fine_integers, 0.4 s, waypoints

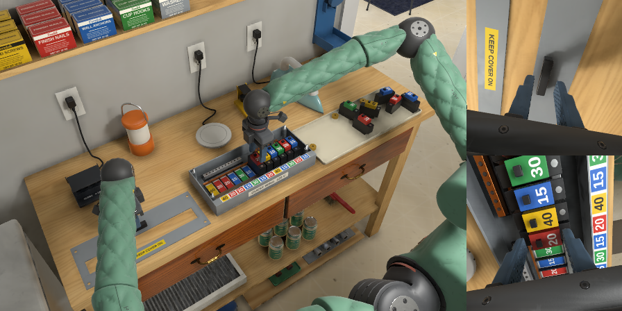R 697 140 84, 0 0 -100, -100 3 0, 49. L 714 587 53, 0 0 -100, 100 -4 0, 28. Base. Camera -67 719 1066, 59 -37 -72, -56 -83 -3
69747,13991,8389,21827,-22563,-66,4918,71398,58728,5350,22595,21799,-37,2791,0,0,0

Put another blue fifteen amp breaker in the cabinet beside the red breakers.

69622,4684,11503,24006,-20234,-48,5618,71325,58672,5417,22596,21800,-29,2791,-3,2,-1
